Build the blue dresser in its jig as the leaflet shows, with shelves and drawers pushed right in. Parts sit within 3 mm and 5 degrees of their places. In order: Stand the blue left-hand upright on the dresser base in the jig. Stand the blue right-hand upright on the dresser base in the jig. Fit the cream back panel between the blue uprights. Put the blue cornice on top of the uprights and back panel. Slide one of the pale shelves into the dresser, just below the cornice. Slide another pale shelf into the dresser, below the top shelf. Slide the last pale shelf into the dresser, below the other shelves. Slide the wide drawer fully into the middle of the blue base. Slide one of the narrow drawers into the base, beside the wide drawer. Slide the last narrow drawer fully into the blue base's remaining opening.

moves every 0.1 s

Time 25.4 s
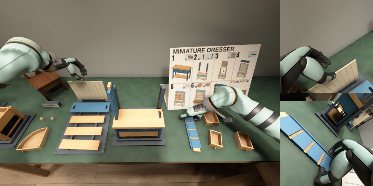C549 R560633319500600500400500507025t513514591i513565591m505538553e619584257 L439585347534594501499502400022t513478604i518444605m504443605e378563268

hold
L500502499
L499507499501500499500
L499512500
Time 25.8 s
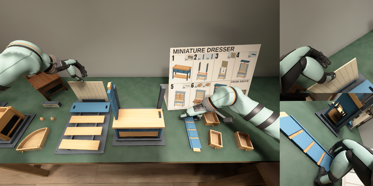C549 R560633319500600500400500507025t513514591i513565591m505538553e619584257 L439588347535594502499503400022t513478604i518444605m504443605e377565267

L499517500500499500500
L499519499
L500518499
L501517500
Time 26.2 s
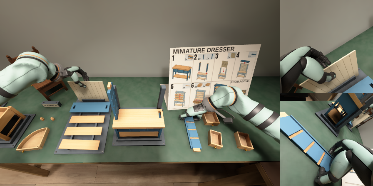C549 R560633319500600500400500507025t513514591i513565591m505538553e619584257 L439597348534594502500502400022t513478604i518444605m504443605e378569266

L500515500
L500510499
L500506499t500498500i500502500m500502500
L500503499t500496500i500504500m500504500
